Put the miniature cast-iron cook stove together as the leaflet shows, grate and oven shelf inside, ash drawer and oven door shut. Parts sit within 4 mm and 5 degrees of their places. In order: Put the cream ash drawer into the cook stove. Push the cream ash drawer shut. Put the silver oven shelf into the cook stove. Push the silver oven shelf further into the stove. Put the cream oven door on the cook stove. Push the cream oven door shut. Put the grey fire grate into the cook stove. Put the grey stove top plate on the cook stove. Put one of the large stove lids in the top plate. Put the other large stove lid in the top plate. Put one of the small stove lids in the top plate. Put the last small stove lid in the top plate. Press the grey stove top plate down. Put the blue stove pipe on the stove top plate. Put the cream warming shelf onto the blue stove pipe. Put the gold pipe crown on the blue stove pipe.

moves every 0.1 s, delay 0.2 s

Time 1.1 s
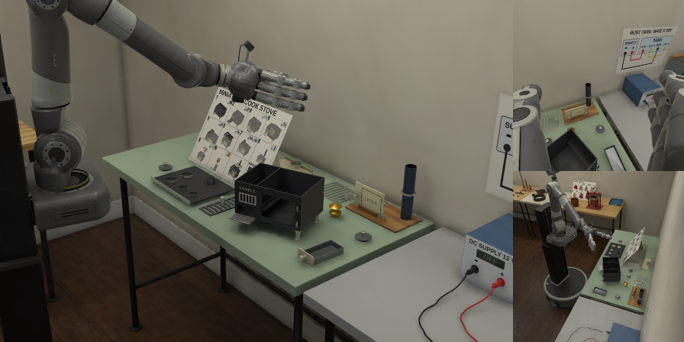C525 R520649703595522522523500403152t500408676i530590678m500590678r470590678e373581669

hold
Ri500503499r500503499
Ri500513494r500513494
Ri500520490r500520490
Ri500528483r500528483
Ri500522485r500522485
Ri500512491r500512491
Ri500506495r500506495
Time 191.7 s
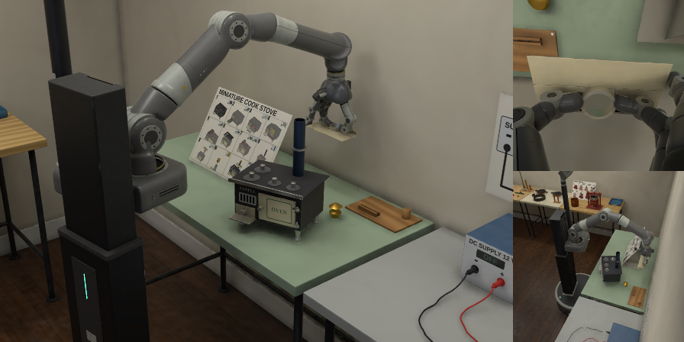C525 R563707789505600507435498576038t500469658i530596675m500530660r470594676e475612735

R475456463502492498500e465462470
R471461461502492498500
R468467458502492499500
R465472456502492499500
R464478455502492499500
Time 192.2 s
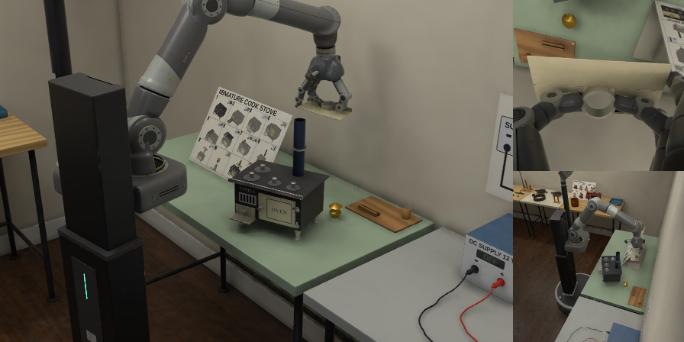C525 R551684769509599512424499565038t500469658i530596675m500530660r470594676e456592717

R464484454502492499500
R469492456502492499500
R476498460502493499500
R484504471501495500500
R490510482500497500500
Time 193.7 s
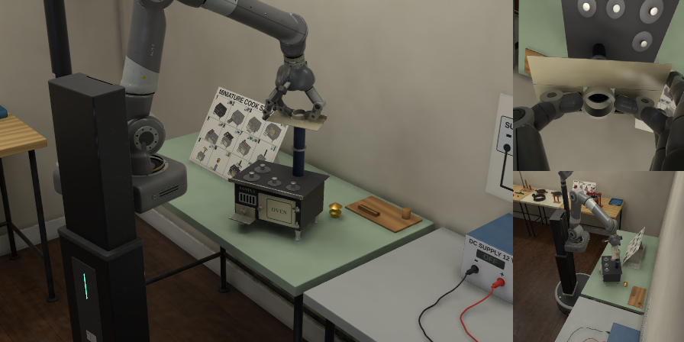C525 R529683737511597520413499550038t500469658i530596675m500530660r470594676e433582698

R500501501
R501501502
R502500502
R501500502498500501500
R501500502494500504500
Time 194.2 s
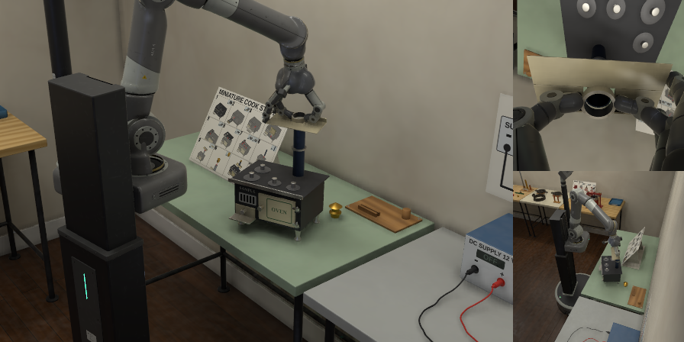C525 R529685738511597520413499550038t500469658i530596675m500530660r470594676e433582699

R501501502490500506500
R501502501489500506500
R500503501490500505500
R500501500493500503500
hold
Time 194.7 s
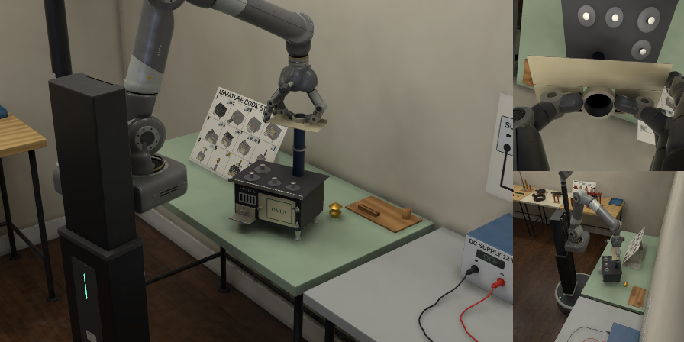C525 R530686738502600506413499550038t500469658i530596675m500530660r470594676e441584704

hold
hold
R500511500
R500523500
R499530500
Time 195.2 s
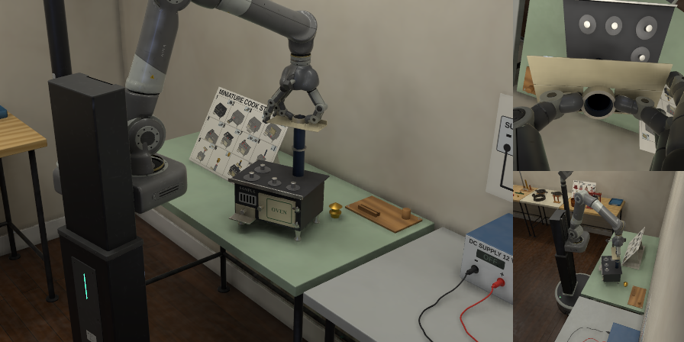C525 R530687738501600502413500550038t500469658i530596675m500530660r470594676e442585705

R499530500
R499527500
R500522499
R500516500
R500510500t500519491i500498501m500472487
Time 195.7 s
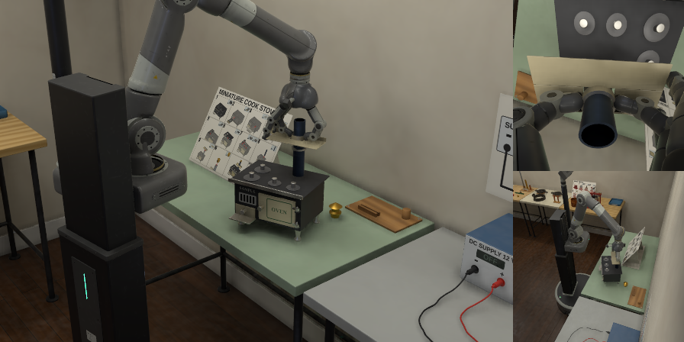C525 R529703738500600502413499550038t500469658i530596675m500530660r470594676e448587708

R499505500
hold
hold
R500500500
R500501500t500514493i500499501m500478491
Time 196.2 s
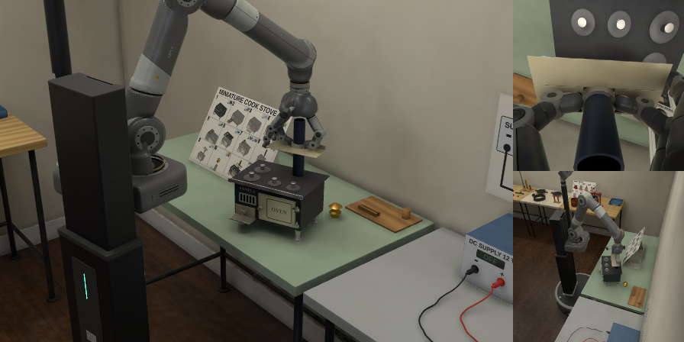C525 R530707738501600502413500550038t500469658i530597675m500530660r470594676e449587709

Rt500505498m500492498
Rt500499500i500499500m500500501
Rt500498500i500499500m500502500
Rt500497500m500503500
Rt500496500m500504500
Rt500495502i500507496m500506504r500514493
Rt500495503i500516491m500506505r500517491
Rt500495503i500523486m500507505r500521488
Rt500496502i500517490m500507504r500515490
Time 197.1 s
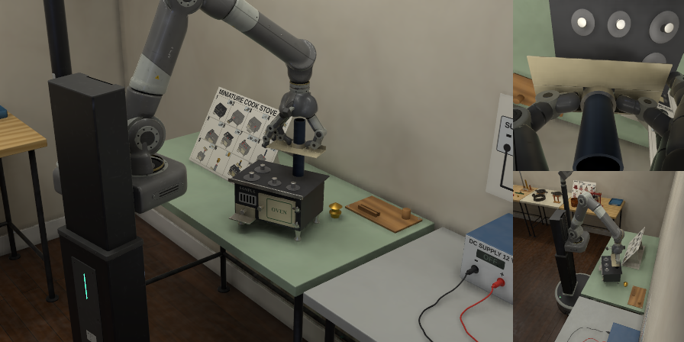C525 R530706738501600502413500550047t500463659i530606670m500533662r470607669e449587709

R500501500i500511493m500507504r500512491
R500493500t500497501i500507495m500508503r500509493
R499483500m500507503
R499470500t500500501i500503497m500501500
R500461500t500502500m500497498
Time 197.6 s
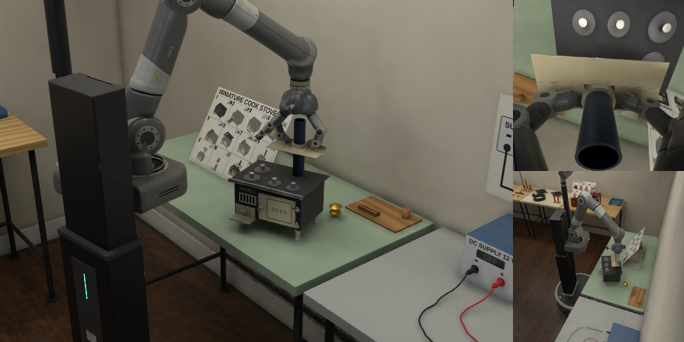C525 R530703738501600502413500550058t500459661i530623659m500541665r470624657e447587708

R501458500500500501500m500496498
R501460500
R503466501500501501500m500498499
R507473502500503501500
R519485505500507503500
